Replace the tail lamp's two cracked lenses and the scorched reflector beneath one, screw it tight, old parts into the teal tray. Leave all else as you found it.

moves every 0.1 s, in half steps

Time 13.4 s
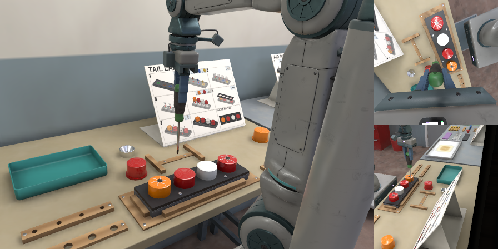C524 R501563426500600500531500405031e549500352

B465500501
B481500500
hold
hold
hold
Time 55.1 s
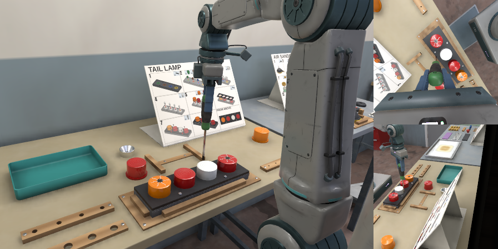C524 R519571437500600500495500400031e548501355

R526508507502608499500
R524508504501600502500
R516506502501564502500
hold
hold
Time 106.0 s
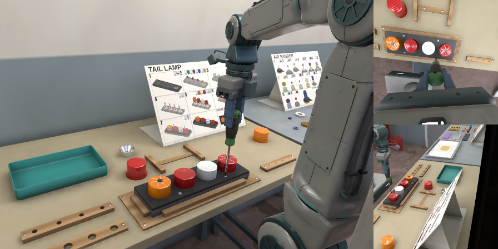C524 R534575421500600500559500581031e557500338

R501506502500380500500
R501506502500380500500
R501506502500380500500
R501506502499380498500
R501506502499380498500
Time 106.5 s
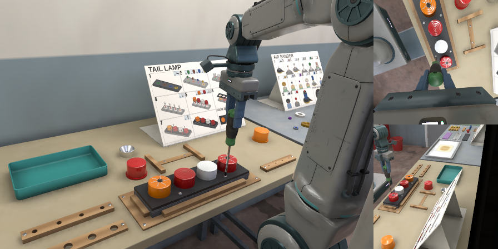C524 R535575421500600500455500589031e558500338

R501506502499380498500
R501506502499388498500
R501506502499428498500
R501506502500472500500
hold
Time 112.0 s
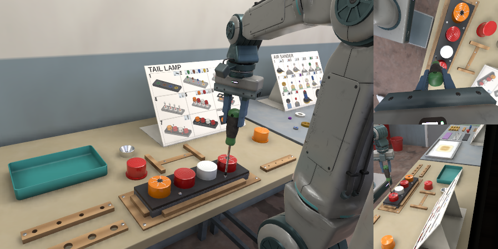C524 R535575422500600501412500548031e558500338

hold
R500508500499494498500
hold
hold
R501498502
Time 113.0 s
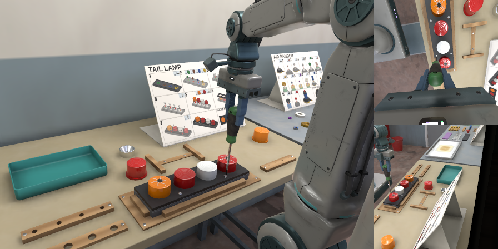C524 R535574421501600500458500591031e558500338

R498500497501618502500
R498500497501618502500
R498500497500618500500
R497500499500618500500
R496500500501618502500
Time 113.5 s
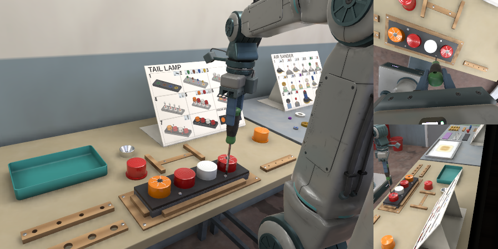C524 R534574421501600500562500579031e557500337

R497500499501618502500
R497500499501618502500
R498500501500618500500
R498500501500616500500
R497500502501616502500
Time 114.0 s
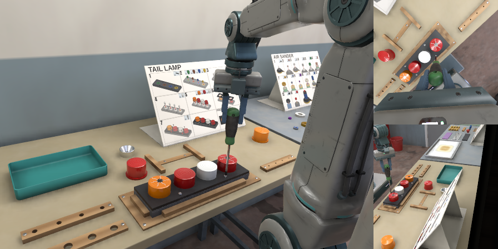C524 R534574421500600500598500481031e555500337

R497500502501618502500
R499500503501618502500
R499500503500618500500
R501498502500618500500
R502498503501618502500
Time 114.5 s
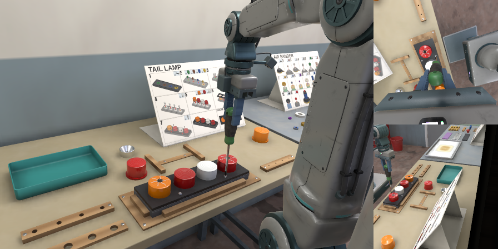C524 R533574422500600500527500404031e554500338

R502500503501618502500
R501500502501618502500
R501502502502610499500
R503508501502568499500
R501516502500516500500
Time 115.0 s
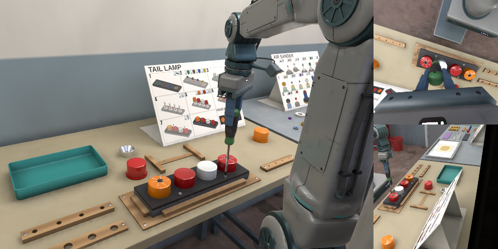C524 R534575422500600501445500416031e554499338

R500514500500454500500
R497512499499406498500
R497512499499386498500
R499512498497382499500
R501512497497380499500
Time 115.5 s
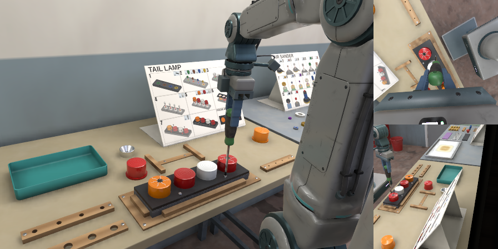C524 R533575422499600500530501405031e554499338

R501512497499378498500
R502512496499380498500
R503512498499380498500
R503512501498380497500
R503512501498380497500
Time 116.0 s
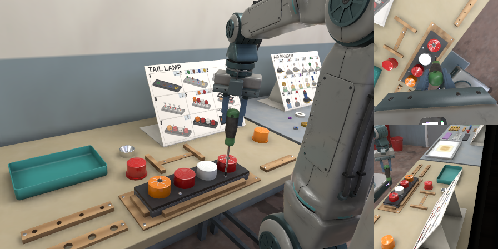C524 R534574421499600500599501484031e556500337

R503512501498380497500
R503512501499380498500
R501512502499380498500
R501512502499380498500
R501512502501380497500
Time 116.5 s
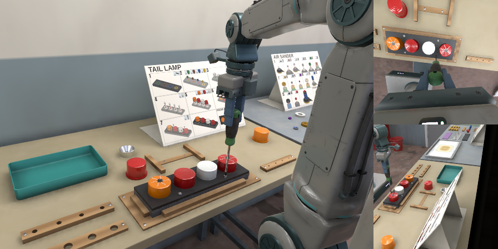C524 R534574421500600499559500581031e556500338

R501512502500380500500
R502512503499378498500
R501512502499378498500
R501512502500380500500
R501512502500380500500
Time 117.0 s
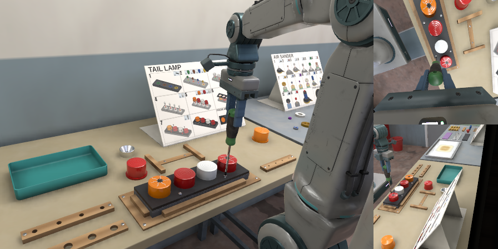C524 R535574421500600500465500594031e558500338

R501512502499380498500
R499512503499388498500
R499512503499428498500
R501512502
R501512502500494500500
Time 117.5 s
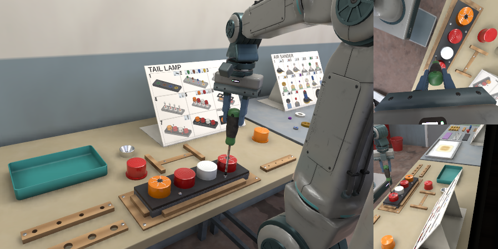C524 R535574422500600500410500544031e558500339

hold
hold
R500500500
R500490500500506500500
R500488500500548500500
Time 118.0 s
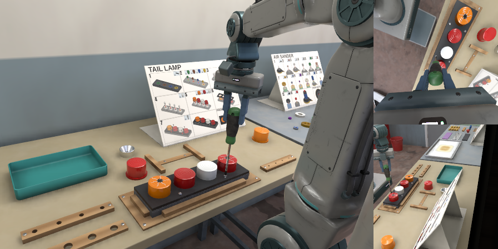C524 R535573422500600500413500550031e559500338

R501494497500592500500
R501500497500612500500
R501500497500618500500
R498500497500618500500
R499500498501618502500
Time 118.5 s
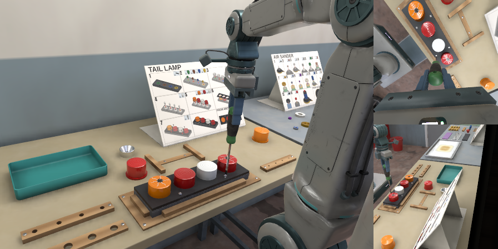C524 R535573421501600500500500600031e558500338

R499500498501618502500
R496500498500618500500
R494500499500618500500
R496500500501616502500
R498500501501616502500
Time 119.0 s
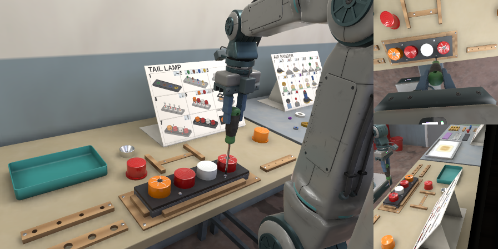C524 R534573421500600500589500545031e557500337

R498500501501618502500
R498500501500618500500
R498500501500618500500
R498500504501618502500
R499500503501618502500
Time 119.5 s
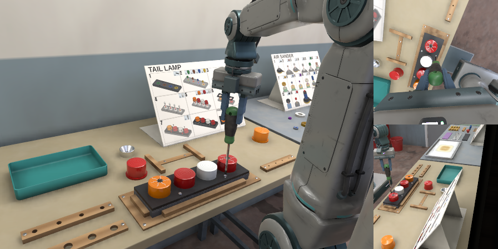C524 R533573421500600500580500440031e555500337

R499500503501618502500
R499500503501618502500
R501498502500618500500
R501498502500618500500
R502500503501616502500
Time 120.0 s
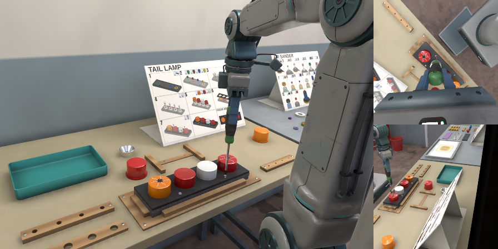C524 R533573422500600500494500400031e554500338

R502502503501608502500
R503508501500570500500
R500516500500518500500
R499512498500454500500
R496508498499406498500
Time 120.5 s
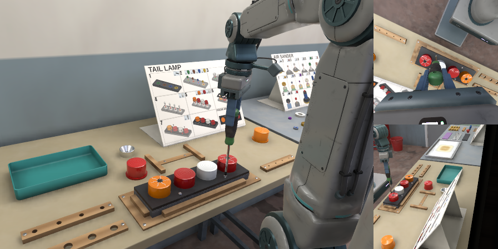C524 R534574422500600501466501406031e554499338

R496508498499386498500
R499508498497382499500
R501508497497380499500
R502508496497380499500
R502508496499380498500
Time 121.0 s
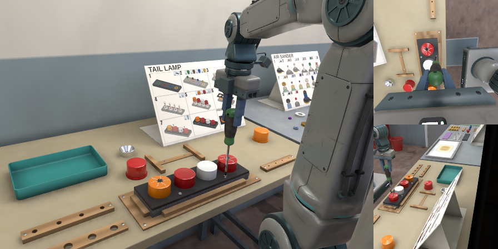C524 R533574421499600500568501426031e555499338

R503508498499380498500
R504508500499380498500
R503508501499380498500
R503508501499380498500
R501508502501380497500
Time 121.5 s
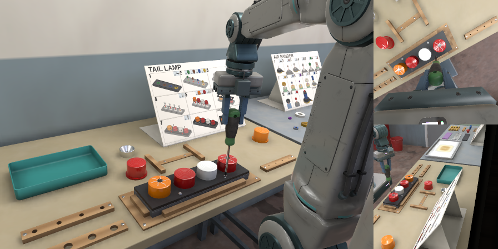C524 R534574421499600499596501527031e556500338

R503508501501380497500
R501508502501380497500
R502508503499380498500
R502508503500380500500e496500500
R501508502500380500500
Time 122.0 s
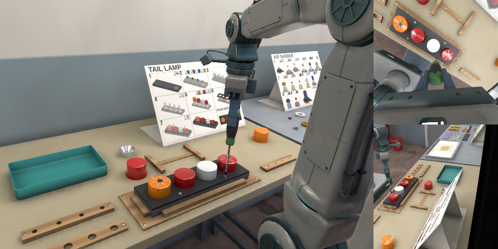C524 R535574421500600499519501598031e556500338

R501508502502380499500
R501508502500380500500
R502508503500380500500
R499508503500380500500
R499508503500388500500
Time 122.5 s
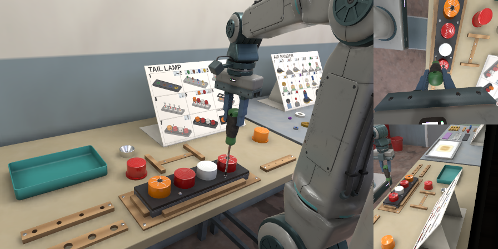C524 R535574422500600500428500570031e557500338

R499508503500428500500
R500508500500472500500
hold
hold
R501498502
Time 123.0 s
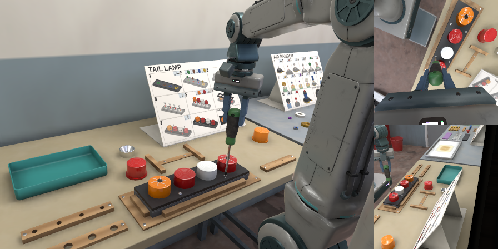C524 R535574422500600501410500544031e558500338

R500490500500506500500
R500488500500548500500
R501494497500592500500
R501500497500614500500
R501500497501618502500
